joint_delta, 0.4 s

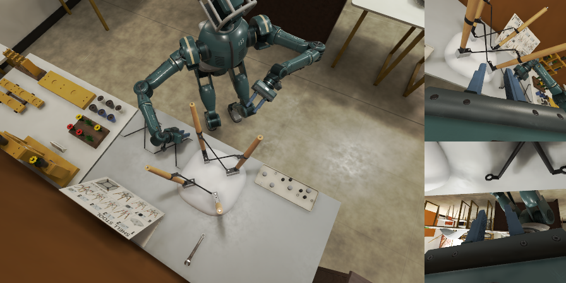R joints 63 71 -67 77 -55 100 55, 400 -377 817, -28 65 -71, -77 -59 -23, 34. L joints 94 38 -76 110 -101 39 50, 504 -34 1054, 46 -80 -37, -67 -59 45, 34. Torso joints 258. Base. Camera 1019 -348 2003, -40 8 -91, 32 95 -6

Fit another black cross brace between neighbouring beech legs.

R555523448526271464499500 L499500500500499500500500
